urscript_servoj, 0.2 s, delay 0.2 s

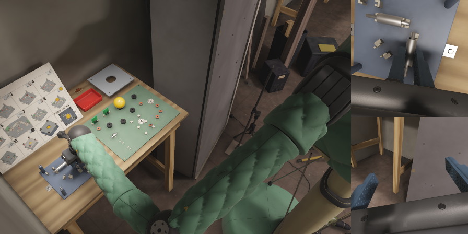R joints -44 21 -20 101 164 -29 -7, 243 -120 693, 80 58 -14, 59 -73 34, 110. L joints 10 64 -20 87 50 -70 -168, 690 753 911, 23 21 -95, 6 -98 -20, 14. Torso joints 891. Base. Camera -17 894 1983, 44 -45 -78, -69 -72 3
servoj([-0.7682, 0.3610, -0.3443, 1.7662, 2.8613, -0.5125, -0.1216]) # right
rq_move(0) # right
servoj([0.1773, 1.1179, -0.3410, 1.5231, 0.8711, -1.2175, -2.9384]) # left
rq_move(222) # left
set_torso([0.891])
set_base([0.000, 0.000, 0.0000])

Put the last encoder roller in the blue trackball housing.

servoj([0.1182, 1.1253, -0.3043, 1.5515, 0.8434, -1.1434, -2.9138]) # left
rq_move(254) # left
set_base([0.000, 0.000, -0.0002])
